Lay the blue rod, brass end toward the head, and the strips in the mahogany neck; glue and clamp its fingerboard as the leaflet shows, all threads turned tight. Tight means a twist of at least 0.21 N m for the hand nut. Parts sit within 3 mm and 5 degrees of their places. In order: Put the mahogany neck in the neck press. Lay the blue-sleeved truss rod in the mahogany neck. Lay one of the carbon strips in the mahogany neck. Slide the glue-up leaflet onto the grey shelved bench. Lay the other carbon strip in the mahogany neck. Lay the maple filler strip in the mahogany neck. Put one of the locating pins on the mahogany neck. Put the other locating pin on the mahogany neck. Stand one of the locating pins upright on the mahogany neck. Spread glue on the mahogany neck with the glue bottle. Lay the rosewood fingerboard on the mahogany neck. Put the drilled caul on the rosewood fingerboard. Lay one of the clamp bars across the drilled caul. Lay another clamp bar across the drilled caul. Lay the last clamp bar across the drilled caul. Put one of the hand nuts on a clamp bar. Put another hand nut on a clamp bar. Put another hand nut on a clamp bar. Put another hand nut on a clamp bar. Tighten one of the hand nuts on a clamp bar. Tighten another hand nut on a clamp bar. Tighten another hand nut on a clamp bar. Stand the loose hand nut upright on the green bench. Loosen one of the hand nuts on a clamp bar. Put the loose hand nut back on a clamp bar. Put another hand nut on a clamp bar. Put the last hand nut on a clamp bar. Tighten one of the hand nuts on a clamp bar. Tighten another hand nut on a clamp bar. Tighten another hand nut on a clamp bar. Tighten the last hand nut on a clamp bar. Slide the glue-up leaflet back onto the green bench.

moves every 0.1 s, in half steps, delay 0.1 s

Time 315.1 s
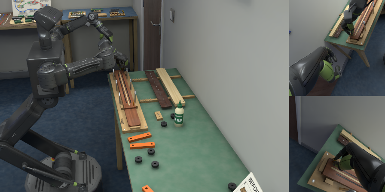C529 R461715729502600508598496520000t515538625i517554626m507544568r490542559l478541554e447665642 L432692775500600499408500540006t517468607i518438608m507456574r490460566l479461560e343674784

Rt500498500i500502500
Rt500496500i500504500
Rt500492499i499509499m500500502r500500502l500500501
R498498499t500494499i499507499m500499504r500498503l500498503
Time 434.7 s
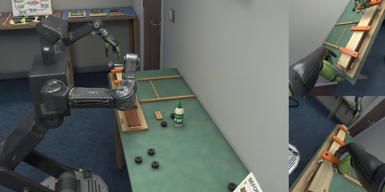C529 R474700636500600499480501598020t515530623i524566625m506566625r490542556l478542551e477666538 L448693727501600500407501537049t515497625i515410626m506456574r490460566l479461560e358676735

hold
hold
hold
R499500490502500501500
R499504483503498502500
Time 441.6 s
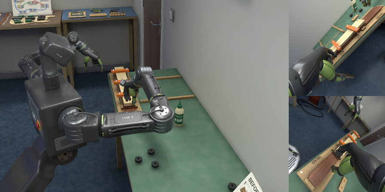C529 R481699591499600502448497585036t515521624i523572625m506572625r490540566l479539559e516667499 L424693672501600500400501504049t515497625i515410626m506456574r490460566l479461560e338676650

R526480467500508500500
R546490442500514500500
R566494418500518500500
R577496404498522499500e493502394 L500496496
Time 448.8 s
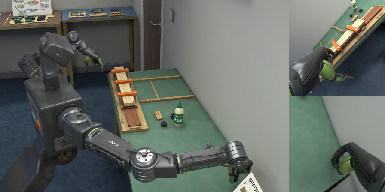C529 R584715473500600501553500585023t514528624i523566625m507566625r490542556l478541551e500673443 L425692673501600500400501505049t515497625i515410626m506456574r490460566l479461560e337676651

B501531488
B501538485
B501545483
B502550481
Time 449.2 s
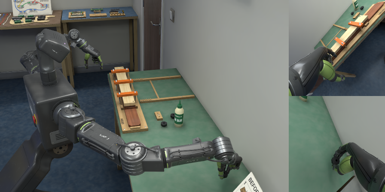C529 R575714479500600500557500583023t515528624i523566625m506566625r490543556l478541551e491673450 L423693685501600500400501509049t515497625i515410626m506456574r490460566l479461560e335676664

B502555479
B503560478
B503563476
B503566475
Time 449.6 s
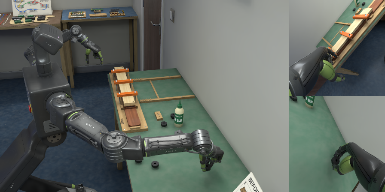C529 R560714490500600500562500579023t515528624i523566625m506566625r490543556l478541551e475673466 L421692705501600500401501515049t515497625i515410626m506456574r490460566l479461560e333676688

B503568474
B503569474
B503568474
B502567475
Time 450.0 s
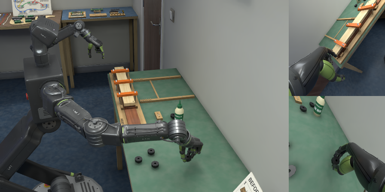C529 R542714504500600500568500574023t515528624i523566625m506566625r490543556l478541551e456673486 L421693729501600500403501523049t515497625i515410626m506456574r490460566l479461560e332676719

B502565475
B503562476
B503558478
B502554480
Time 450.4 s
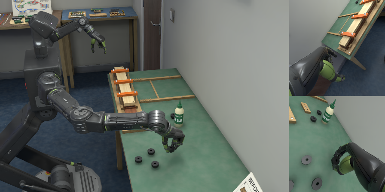C529 R527714518500600500573500568023t515528624i523566625m506566625r490543556l478541551e439673507 L422693752501600500405501530049t515497625i515410626m506456574r490460566l479461560e333676749

B501548482
B501542484
B501535487
B501528490
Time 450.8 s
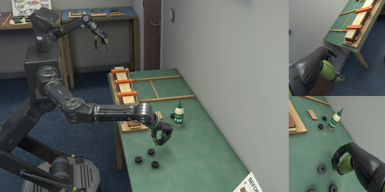C529 R516714530500600500576500565023t515528624i523566625m506566625r490543556l478541551e428673524 L424693768501600499406501535049t515497625i515410626m506456574r490460566l479461560e335676771

B501520493
B500512495
hold
hold
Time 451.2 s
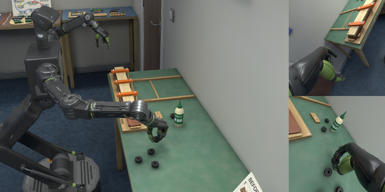C529 R513714534500600500578500563023t515528624i523566625m506566625r490543556l478541551e423673531 L426693774501600499407501537049t515497625i515410626m506456574r490460566l479461560e336676781

hold
hold
hold
R499494502
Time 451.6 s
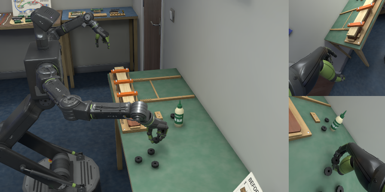C529 R513714533500600500578500563023t515528624i523566625m506566625r490543556l478541551e423673531 L426692773501600500407501537049t515497625i515410626m506456574r490460566l479461560e336676781

R499484502
R499470502
R499444502
R497422505500498500500
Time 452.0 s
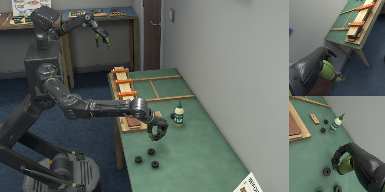C529 R513710534500600500578500563023t515528624i523566625m506566625r490543556l478541551e423672531 L426693773501600500407501537049t515497625i515410626m506456574r490460566l479461560e336676781

R492410531500494500500
R486416560500488500500
R479446593500482500500
R472476615500476500500
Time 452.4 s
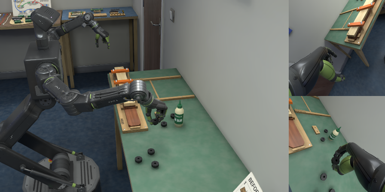C529 R511692542501600500573499568023t515528624i523566625m506566625r490543556l478541551e424667532 L426693774501600500407501537049t515497625i515410626m506456574r490460566l479461560e336676781

R469494627499474502500e489500495
R470498630502474501500
R470500630502472501500
R470500630502472501500
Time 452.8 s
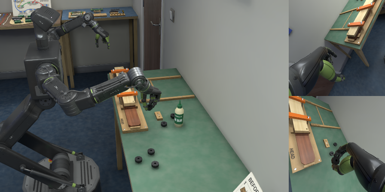C529 R504691569500600499559500581023t515528624i523566625m506566625r490543556l478541551e423667531 L426693774501600500407501537049t515497625i515410626m506456574r490460566l479461560e336676781

R470500630502474501500
R471498628502474501500e533498526
R471498628501472498500e537496531
R471498628501472498500e544496539
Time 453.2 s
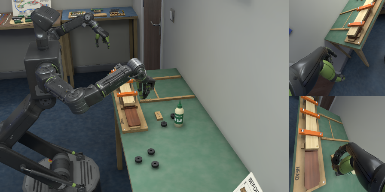C529 R497691597500600499542501591023t515528624i523566625m506566625r490543556l478541551e429668536 L426692774501600500407501537049t515497625i515410626m506456574r490460566l479461560e336675781

R469500627502472501500e548500547
R469498627502470501500e552494556
R470498626500470500500
R470498626500470500500
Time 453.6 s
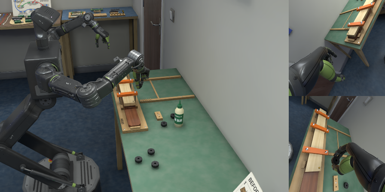C529 R491691625500600499521501598023t515528624i523566625m506566625r490543556l478541551e439667546 L426693774501600500407501537049t515497625i515410626m506456574r490460566l479461560e336675781

R469498627503470499500
R470498626503470499500
R470498626500470500500e544492599
R470498626500470500500e536488603
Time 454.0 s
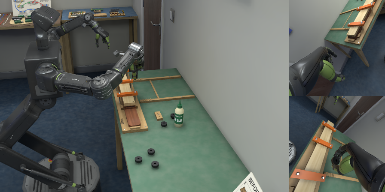C529 R484691653500600499498501600023t515528624i523566625m506566625r490543556l478541551e451666564 L426693774501600500407501537049t515497625i515410626m506456574r490460566l479461560e336676781

R469498627501468498500e529492611
R469498625501468498500e523492621
R469496625503468499500
R470498623503468499500
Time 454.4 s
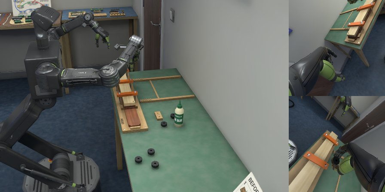C529 R477691681501600499474501597023t515528624i523566625m506566625r490543556l478541551e457664589 L426693774501600500407501537049t515497625i515410626m506456574r490460566l479461560e336675781

R471498621500470500500
R471498617500472500500t502526491m500486494e472478638
R475504596501476498500e465470615
R482510566501482498500e466476587
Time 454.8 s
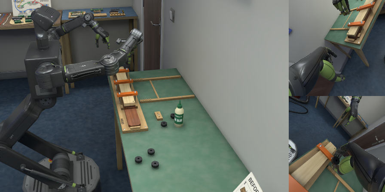C529 R471692707500600499454501589023t515528624i523566625m506566625r490543556l478541551e454662618 L426693774501600500407501537049t515497625i515410626m506456574r490460566l479461560e336675781

R492514531e479492544
R498516506503498499500
R500510496
R499502497501500498500
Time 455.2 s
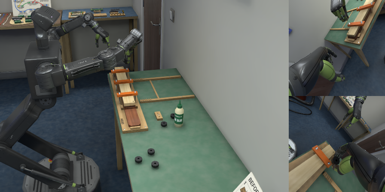C529 R469695714500600500448500586023t515528624i523566625m506566625r490543556l478541551e450660629 L426693774501600500407501537049t515497625i515410626m506456574r490460566l479461560e336676781

hold
hold
hold
hold
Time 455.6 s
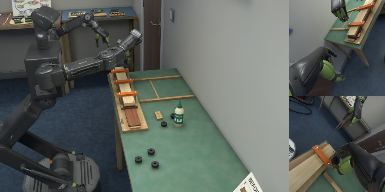C529 R469695714501600500448501586023t515528624i523566625m506566625r490543556l478541551e450660629 L426693774501600500407501537049t515497625i515410626m506456574r490460566l479461560e336676781

hold
hold
R498498496
R497498493
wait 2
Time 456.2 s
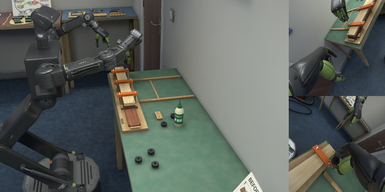C529 R469696713501600500448501586023t515528624i523566625m506566625r490543556l478541551e450660629 L426693774501600500407501537049t515497625i515410626m506456574r490460566l479461560e336676781

hold
R495508492
R495518490
R498522489
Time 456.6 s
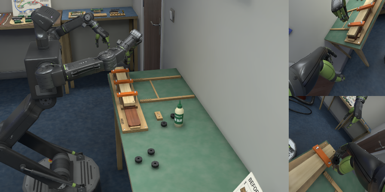C529 R469696713501600500448501586023t515528624i523566625m506566625r490543556l478541551e451660628 L426693774501600500407501537049t515497625i515410626m506456574r490460566l479461560e336676781

R497522493
R497516498
R498508499
R498504499
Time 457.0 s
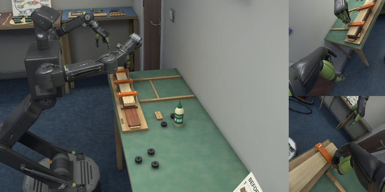C529 R469701712501600500448501586023t515528624i523566625m506566625r490543556l478541551e452663626 L426693774501600500407501537049t515497625i515410626m506456574r490460566l479461560e336676781

R500504500
R499502502
R497502501
R498504499
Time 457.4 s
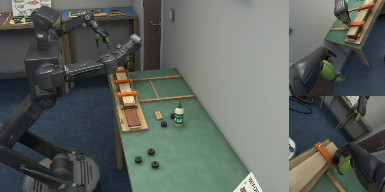C529 R469702713501600500448501586023t515528624i523566625m506566624r490543556l478541551e452664626 L426693774501600500407501537049t515497625i515410626m506456574r490460566l479461560e336676781

R498504496
R498502496
hold
hold
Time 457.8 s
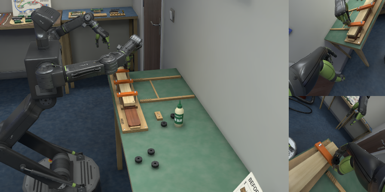C529 R469703713501600500448501586023t514528624i523566625m506566624r490543556l478541551e452665626 L426693774501600500407501537049t515497625i515410626m506456574r490460566l479461560e336676781

hold
R498500496t502522493i499490498m500488496
R498504496500506500500t501519494i499492498m500490496
R498502496500538500500t501517495m500491496e511482460
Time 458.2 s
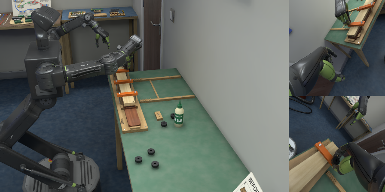C529 R469704713501600500448501586023t514528624i523566625m506566625r490543556l478541551e452665626 L426693774501600500407501537049t515497625i515410626m506456574r490460566l479461560e336676781

R498500496500572500500t501516495i499494498
R498500496502586501500t501508498i500497499m500495498e510444440
R498500496502584501500t501500500i500499500m500499500
R498500496502582501500t501498500i500502500m500501500e485418486
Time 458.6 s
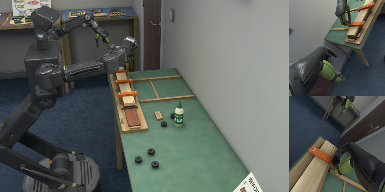C529 R469704713501600499489501599024t512528623i524566625m506567624r490543556l478541551e455658616 L426693774501600500407501537049t515497625i515410626m506456574r490460566l479461560e336676781

R498500496500562500500t501496500i499504500m500503500
R498500496500530500500t502494500i499506500m500505500r500499502l500499502
Ri500505500m500505500r500497503l501497503
Ri500502500m500503500r500498506l501498505
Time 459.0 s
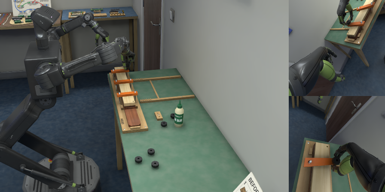C529 R469705712500600499532501595033t514523624i523571625m506571625r490543556l478541551e452646614 L425693774501600500407501537049t515497625i515410626m506456574r490460566l479461560e336676781

Rm500500501r500499504
R498490499t501500501l500500503
R497478498m500499500r500500502
R498460496r500500502l500500502
